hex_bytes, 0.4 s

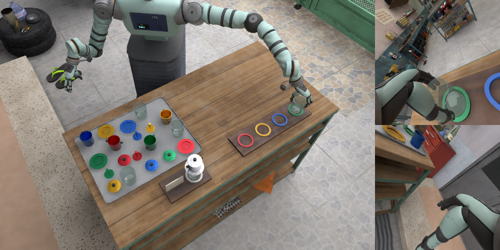R -595 1166 1070, 0 100 0, -44 0 -90, 81, tips 13 -10 103, 18 89 104, 3 90 105. L 553 1125 913, 0 100 0, -89 0 46, 58, tips 12 -3 104, 18 -74 105, 3 -73 106. Base. Camera 1961, 0 82 57, 100 0 0

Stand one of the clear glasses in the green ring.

8008008008008008000008008008008008008008008008007F98017D08008008002728008527FE8037A78008007A9802800800800
